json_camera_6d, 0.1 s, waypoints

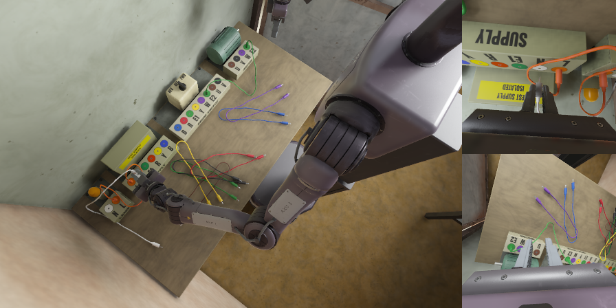R 165 -467 1006, -5 49 87, -16 86 -49, 24. L -364 78 1016, -70 -37 61, -60 76 -22, 12. Base. Camera 1939, 5 -25 -97
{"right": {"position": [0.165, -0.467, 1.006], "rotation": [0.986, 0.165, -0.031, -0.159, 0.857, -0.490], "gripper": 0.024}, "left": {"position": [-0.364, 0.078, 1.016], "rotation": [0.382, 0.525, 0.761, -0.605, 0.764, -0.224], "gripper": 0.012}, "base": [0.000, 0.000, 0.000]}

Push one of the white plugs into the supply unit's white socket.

{"right": {"position": [0.166, -0.468, 1.007], "rotation": [0.985, 0.171, -0.024, -0.160, 0.856, -0.492], "gripper": 0.024}, "left": {"position": [-0.362, 0.080, 1.028], "rotation": [0.381, 0.525, 0.761, -0.605, 0.764, -0.224], "gripper": 0.000}, "base": [0.000, 0.000, 0.000]}
